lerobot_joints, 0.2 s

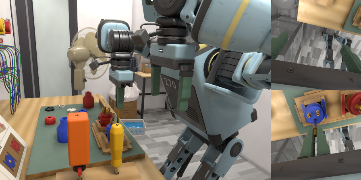R joints 134 -4 -98 88 -70 82 -91, 404 107 166, 0 0 -100, 0 -100 0, 6. L joints 136 71 -83 124 -67 109 -123, 360 332 256, -1 0 -100, 0 -100 0, 110. Torso joints 422. Base. Camera 593 705 383, -37 -90 -25, -93 37 5
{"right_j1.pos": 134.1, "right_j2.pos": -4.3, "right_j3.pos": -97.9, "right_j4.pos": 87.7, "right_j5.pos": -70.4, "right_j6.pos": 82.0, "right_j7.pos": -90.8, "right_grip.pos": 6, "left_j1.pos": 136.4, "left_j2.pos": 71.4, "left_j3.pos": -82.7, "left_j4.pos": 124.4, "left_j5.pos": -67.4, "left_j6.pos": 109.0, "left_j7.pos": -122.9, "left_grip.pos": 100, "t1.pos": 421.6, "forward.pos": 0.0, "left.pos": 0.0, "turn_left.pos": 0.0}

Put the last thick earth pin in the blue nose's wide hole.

{"right_j1.pos": 133.6, "right_j2.pos": -4.3, "right_j3.pos": -98.3, "right_j4.pos": 87.8, "right_j5.pos": -70.8, "right_j6.pos": 81.6, "right_j7.pos": -90.8, "right_grip.pos": 0, "left_j1.pos": 136.4, "left_j2.pos": 71.4, "left_j3.pos": -82.7, "left_j4.pos": 124.4, "left_j5.pos": -67.4, "left_j6.pos": 108.9, "left_j7.pos": -122.9, "left_grip.pos": 100, "t1.pos": 421.6, "forward.pos": 0.0, "left.pos": 0.0, "turn_left.pos": 0.0}
